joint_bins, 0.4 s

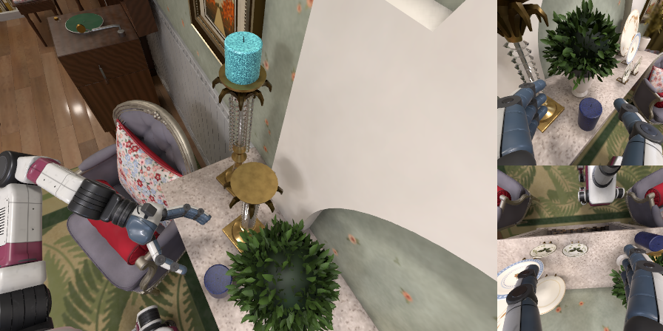R joints 170 23 41 68 -29 -112 -63, 443 -241 345, 0 0 -100, 0 100 0, 126, tips 0 -75 145, 23 74 147, 0 74 147, -23 74 147. L joints 145 76 74 132 -77 -40 109, 481 172 230, 65 -67 -36, -72 -70 0, 106, tips 0 63 145, 23 -61 147, 0 -61 147, -23 -60 147. Torso joints 210. Camera 485 -30 847, 30 45 -84, 88 -48 5

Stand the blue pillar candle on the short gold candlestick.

128 128 128 128 128 128 128 255 128 128 128 128 128 128 128 128 128 128 128 128 111 125 111 145 112 155 122 214 128 128 128 128 128 128 128 128 128 128 128 128 128
